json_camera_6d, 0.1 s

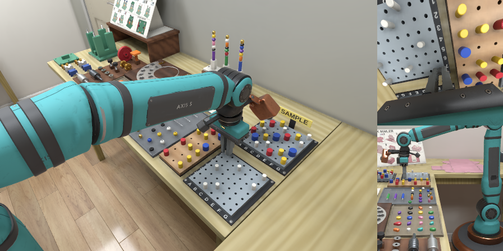R 118 74 749, 5 76 64, -66 -46 60, 10. Camera 565, -6 -76 -65
{"arm": {"position": [0.118, 0.074, 0.749], "rotation": [-0.752, 0.455, -0.476, -0.656, -0.458, 0.600], "gripper": 0.010}}

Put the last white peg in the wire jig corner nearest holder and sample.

{"arm": {"position": [0.118, 0.075, 0.749], "rotation": [-0.752, 0.455, -0.476, -0.656, -0.458, 0.599], "gripper": 0.024}}
